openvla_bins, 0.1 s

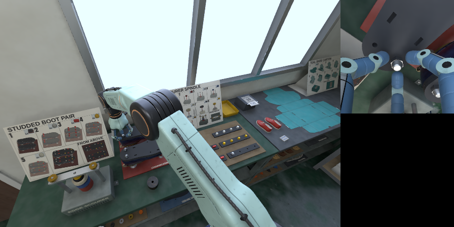R -258 117 782, 0 73 68, 51 58 -63, 27, tips 0 -21 147, 19 11 146, -19 11 146. Base. Camera 767, 0 -73 -68

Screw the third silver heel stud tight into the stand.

128 128 128 128 128 128 38 128 132 128 125 127 128 131 125 129 128 128 128
